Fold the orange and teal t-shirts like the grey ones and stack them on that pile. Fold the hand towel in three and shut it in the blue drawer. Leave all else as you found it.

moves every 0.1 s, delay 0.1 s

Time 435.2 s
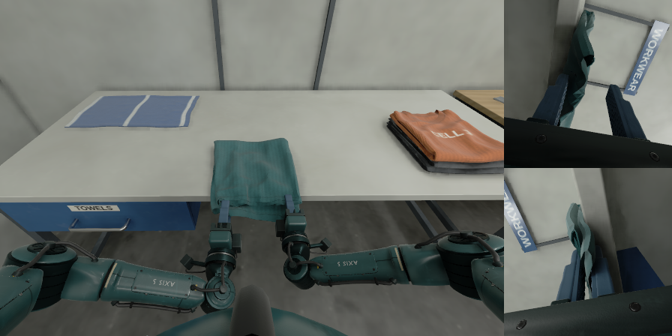C542 R524626357498500600500600500008e585584287 L478622343499500600500400500045e412589285 E500542

R500501500
hold
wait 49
L499500500505500500500
L497501500510500500500
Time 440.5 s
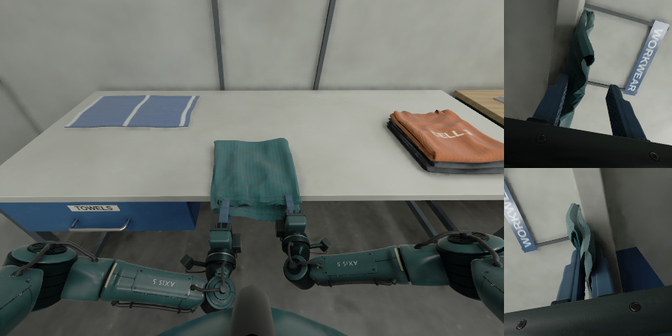C542 R524626357498500600500600500008e585584287 L477622343499499600500400499045e412589285 E500542

L496502500512500500500
L496501501511500500503
L498501506508500500500
L499501511506500500500
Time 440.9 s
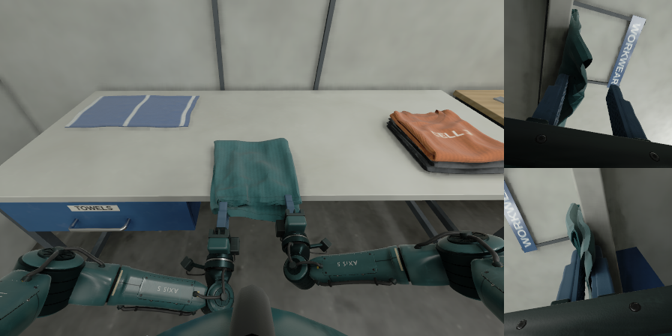C542 R524626357498500600500600500008e585584287 L476623344499483599500401483048e415591283 E500542

L500501515505500500500
L500501515504500500500
L500501514
L501501514499500500500e504496506
